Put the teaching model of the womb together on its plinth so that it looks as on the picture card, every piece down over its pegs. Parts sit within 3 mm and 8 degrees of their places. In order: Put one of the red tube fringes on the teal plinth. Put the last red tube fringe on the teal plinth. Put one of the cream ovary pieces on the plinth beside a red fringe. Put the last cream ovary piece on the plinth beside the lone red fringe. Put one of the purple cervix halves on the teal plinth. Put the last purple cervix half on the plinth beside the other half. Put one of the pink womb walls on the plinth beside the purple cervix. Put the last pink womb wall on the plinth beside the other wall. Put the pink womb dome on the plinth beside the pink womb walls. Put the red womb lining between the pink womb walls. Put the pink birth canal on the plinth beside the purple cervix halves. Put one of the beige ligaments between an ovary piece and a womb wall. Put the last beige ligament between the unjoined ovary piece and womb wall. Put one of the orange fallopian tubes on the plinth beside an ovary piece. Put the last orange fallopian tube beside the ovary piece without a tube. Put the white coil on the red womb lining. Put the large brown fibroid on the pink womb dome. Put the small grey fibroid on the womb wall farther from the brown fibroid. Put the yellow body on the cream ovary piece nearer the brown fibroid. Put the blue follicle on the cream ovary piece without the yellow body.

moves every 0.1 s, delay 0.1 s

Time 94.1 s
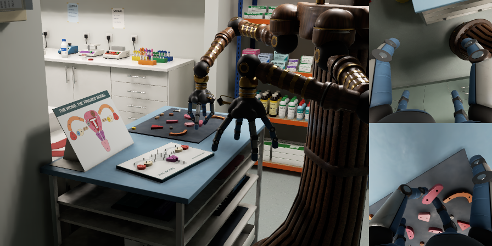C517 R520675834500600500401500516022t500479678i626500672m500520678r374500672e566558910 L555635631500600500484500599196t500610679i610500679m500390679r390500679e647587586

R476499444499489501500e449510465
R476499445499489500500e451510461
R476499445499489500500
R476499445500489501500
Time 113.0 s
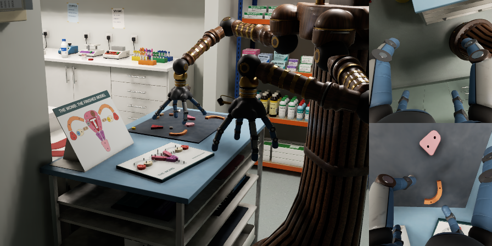C517 R496672851500600499539500408104t500438679i645500658m500562679r354500658e570554912 L555635631500600500484500599196t500610679i610500679m500390679r390500679e647587585

R513499561501493500500e535497517
R513499561501493500500e533494514
R513499561501493500500e531498512
R514500561500493500500e531500511
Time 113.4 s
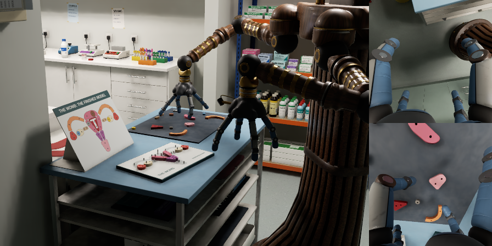C517 R501672879500600500549500413104t500438679i645500658m500562679r354500658e587553919 L555635631500600500484500599196t500610679i610500679m500390679r390500679e647587585

R514502560500493500500e528501509
R513504558501494500500e523504507
R511507551501494500500e520508506
R508510535e512511504
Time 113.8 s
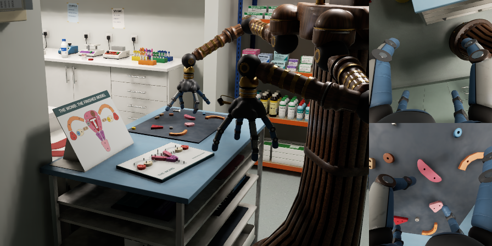C517 R507674905500600499558499419104t500438679i645500658m500562679r354500658e599555923 L556635631500600500484500599196t500610679i610500679m500390679r390500679e647587585

R505511518501498500500e502508501
R502507507
hold
hold
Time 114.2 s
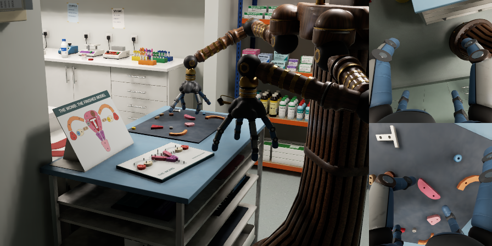C517 R509678913501600500561500421104t500438679i645500658m500562679r354500658e600557923 L555635631500600500484500599196t500610679i610500679m500390679r390500679e647587585

hold
hold
hold
R501499499
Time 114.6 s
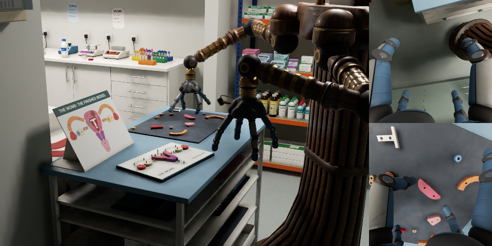C517 R509677912500600500561500420104t500438679i645500658m500562679r354500658e600557923 L555635631500600500484500599196t500610679i610500679m500390679r390500679e647587585

R500499498
hold
hold
hold
R501504500
